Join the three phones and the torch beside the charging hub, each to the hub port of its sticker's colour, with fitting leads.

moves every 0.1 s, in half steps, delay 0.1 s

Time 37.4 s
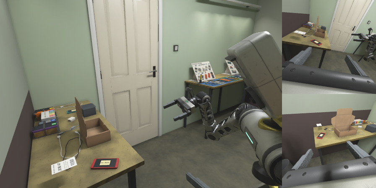C517 R534589441408528475468480593110e614638468 L515587325462519591592494540110e570640270

hold
R500498500 L500498500
R500490500e500488500 L500490500e500488500
R500478500e502478499 L500478500e500476500
R500466500e502466499 L500468500e501466502
R500458500e498460501 L500460500e500460500
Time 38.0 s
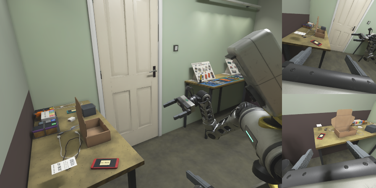C517 R534586441408528475468480593110e614636468 L515584325462519591592494540110e570637270

R500452500e493452505 L500450500e494454496
R500450500e492452507 L500448500e492452494
R500456500e497456503 L500456500e497456497
R500460500e500460500 L500460500e500460500
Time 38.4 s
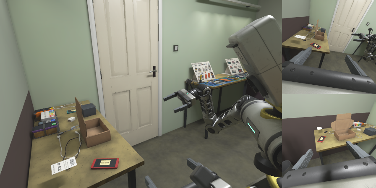C517 R534576441408528475468480593110e612625469 L515574325462519591592494540110e569627269

R500462500e503462497 L500464500e503462501
R500462500e501462497 L500462500e503462501
R500460500e500460500 L500460500e500460500
R500460500e502460499 L500460500e500462500
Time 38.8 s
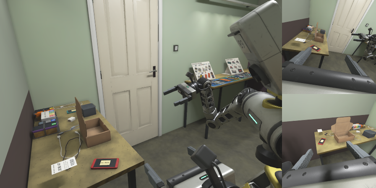C517 R534567441408528475468480593110e612617469 L515565325462519591592494540110e569618269

R500460500e502460499 L500460500e501460502
R500460500e502460499 L500460500e501460502
R500460500e500460500 L500460500e500460500
R500460500e500460500 L500460500e500460500
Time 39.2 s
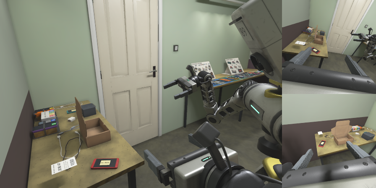C517 R534558441408528475468480593110e613607469 L515556325462519591592494540110e569609269

R500458500e500460500 L500458500e500458500
R500458500e500458500 L500458500e500458500
R500460500e500460500 L500460500e500460500
R500462500e500462500 L500462500e500462500
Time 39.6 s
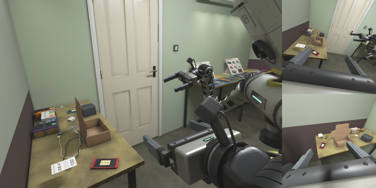C517 R534549441408528475468480593110e612598469 L515547325462519591592494540110e569600269

R500462500e500462500 L500462500e500462500
R500466500e505466496 L500466500e505466502
R500476500e511474490 L500476500e511472507
R500488500e508486493 L500488500e508486506
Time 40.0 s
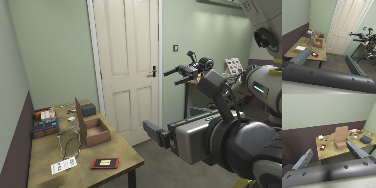C517 R534541441408528475468480593110e613590469 L515538325462519591592494540110e569591269

hold
L500500500
hold
hold
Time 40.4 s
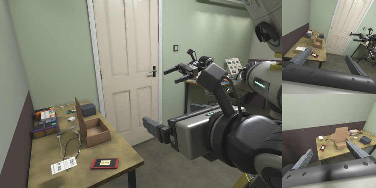C517 R534539441408528475468480593110e614588468 L515537325462519591592494540110e570590270

hold
B502500495
B505500487
B508500477
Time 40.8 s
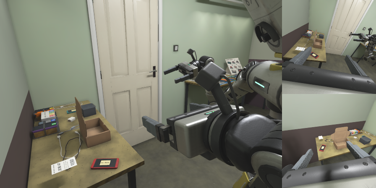C517 R534539441407528476469480593110e614588468 L514537326463519591592494539110e569590270

R501500502 L499500503 B511500468
B514499459
B516499451
L499500503 B519499444
